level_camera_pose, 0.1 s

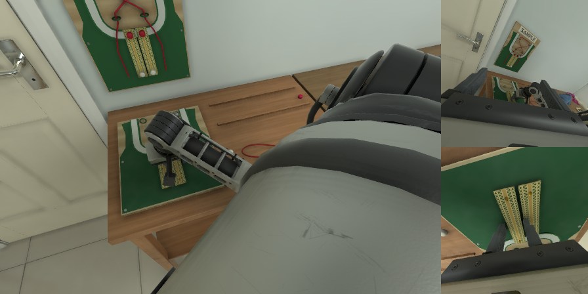R -131 513 350, -9 95 29, -95 0 -32, 37. L -339 195 74, 9 7 99, 94 -32 -6, 110. Base. Head -52 52. Camera 1342, 0 79 62, 100 0 0
R467628338491595529405500468037 L415549268509507599594468494110 B500500500 E500500

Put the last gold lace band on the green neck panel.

R467628337490595529405500468040
